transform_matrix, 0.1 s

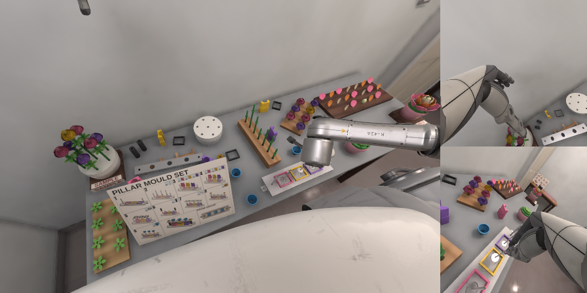R 327 -479 143, 2 -5 -100, 26 -96 6, 0, tips 17 40 134, 18 57 136, 7 47 76, -10 43 68. L 637 78 642, 0 0 -100, -100 0 0, 104, tips 9 10 133, 25 -112 135, 6 -113 135, -11 -113 131. Base. Head -19 57. Camera 121 -25 781, 51 -17 -84, -32 -95 0
right matrix: 0.966 0.257 0.025 0.327 0.258 -0.965 -0.053 -0.479 0.010 0.058 -0.998 0.143; gripper: 0.000; thumb: 0.017 0.040 0.134; index: 0.018 0.057 0.136; middle: 0.007 0.047 0.076; ring: -0.010 0.043 0.068
left matrix: 0.000 -1.000 -0.002 0.637 -1.000 0.000 0.002 0.078 -0.002 0.002 -1.000 0.642; gripper: 0.104; thumb: 0.009 0.010 0.133; index: 0.025 -0.112 0.135; middle: 0.006 -0.113 0.135; ring: -0.011 -0.113 0.131
base: 0.000 0.000 0.000
head: -0.329 0.999

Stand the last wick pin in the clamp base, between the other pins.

right matrix: 0.966 0.257 0.023 0.326 0.258 -0.965 -0.053 -0.479 0.009 0.058 -0.998 0.133; thumb: 0.017 0.044 0.133; index: 0.018 0.053 0.134
left matrix: 0.000 -1.000 -0.001 0.637 -1.000 0.000 0.001 0.078 -0.001 0.001 -1.000 0.642
head: -0.330 0.997
